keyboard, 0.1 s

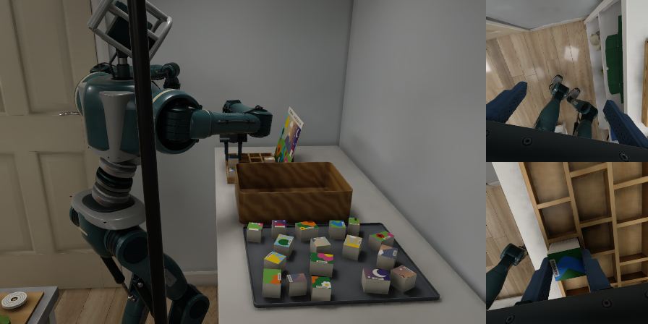R -34 567 1552, 0 100 0, 100 0 7, 41. L -291 439 1650, 0 100 -1, 94 0 -35, 110. Base. Camera 630, 0 35 94, 100 -1 0

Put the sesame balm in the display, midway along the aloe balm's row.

R> f2 x2
